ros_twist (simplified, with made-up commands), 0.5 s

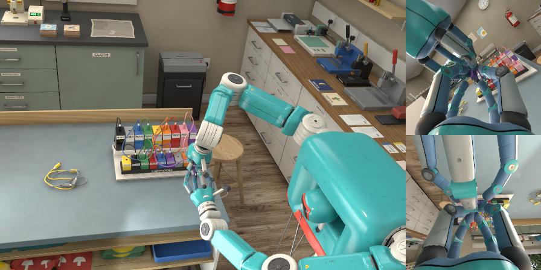R 432 -312 236, 2 -42 -91, 69 -65 32, 5, tips 0 -11 122, 14 0 123, 0 7 119, -5 0 119. L 431 -280 219, 8 -96 26, -100 -8 0, 31, tips 0 22 124, 22 0 123, 0 -22 123, -22 0 123. Base. Camera 774 746 1123, -26 -78 -56, -96 24 12

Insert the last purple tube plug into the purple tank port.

right_twist: {linear: {x: 0.000, y: 0.008, z: -0.003}, angular: {x: 0.01, y: 0.00, z: 0.00}}
right_gripper: {position: 0.000}
right_thumb: {thumb_x: 0.000, thumb_y: 0.000, thumb_z: 0.000}
right_index: {index_x: 0.000, index_y: 0.000, index_z: 0.000}
right_middle: {middle_x: 0.000, middle_y: 0.000, middle_z: 0.000}
right_ring: {ring_x: 0.000, ring_y: 0.000, ring_z: 0.000}
left_twist: {linear: {x: 0.000, y: 0.000, z: 0.000}, angular: {x: 0.00, y: 0.00, z: 0.00}}
left_gripper: {position: 0.015}
left_thumb: {thumb_x: 0.000, thumb_y: -0.019, thumb_z: 0.001}
left_index: {index_x: -0.018, index_y: 0.000, index_z: 0.000}
left_middle: {middle_x: 0.000, middle_y: 0.015, middle_z: 0.001}
left_ring: {ring_x: 0.016, ring_y: 0.000, ring_z: 0.000}
cmd_vel: {linear: {x: 0.000, y: 0.000}, angular: {z: 0.000}}
